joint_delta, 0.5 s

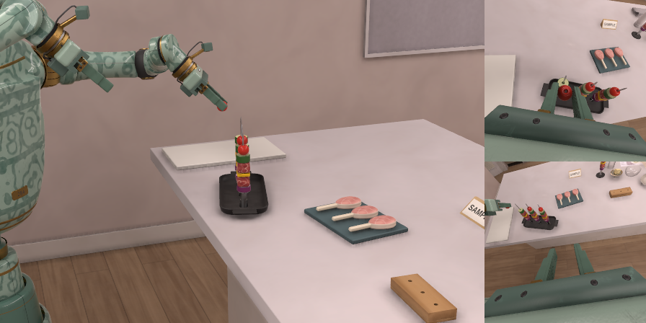R joints 113 46 -72 103 -107 86 -11, 525 -125 391, 48 52 -70, 74 -68 1, 34. L joints 83 60 -62 115 85 -117 -70, 558 359 238, 64 31 -71, 44 -90 0, 27. Torso joints 347. Base. Camera 1447 -1416 734, -40 86 -32, 91 42 -1

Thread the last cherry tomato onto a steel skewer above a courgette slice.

R500501500501500500500500 L492474513411452559413499 B500500500
